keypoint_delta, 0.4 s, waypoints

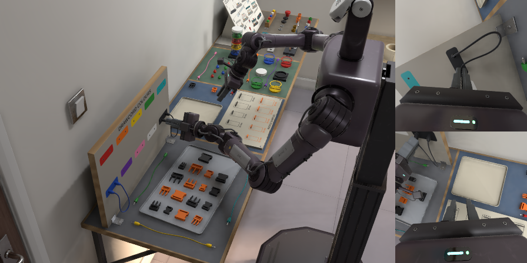R 93 1111 1625, -50 87 0, 1 1 100, 24. L -118 1141 1490, -87 10 49, -18 86 -48, 2. Base. Camera 1276, 0 63 78, 100 0 0

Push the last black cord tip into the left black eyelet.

R499501501500500499500500499 L491500503500495501499503497 B500500500
